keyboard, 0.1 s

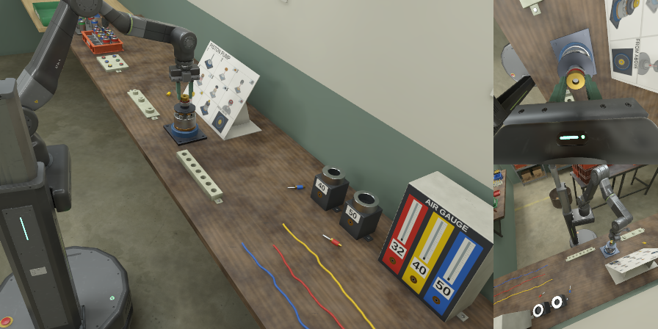R -187 735 1456, 0 100 0, 94 0 35, 35. Base. Camera 911, 5 58 81, 100 -8 0

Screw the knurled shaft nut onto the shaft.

> e11 x10
